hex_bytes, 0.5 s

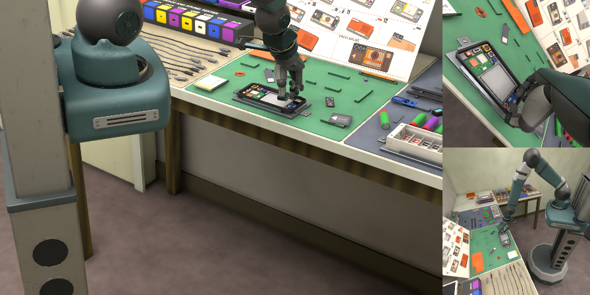R 162 736 1440, 3 97 -26, 52 21 83, 8, tips 18 30 107, 18 64 108, 6 43 74. Base. Camera 767, 0 51 86, 100 0 0

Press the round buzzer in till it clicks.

77E884773611993B21BE17F27977FF7F5863802800800800800800800
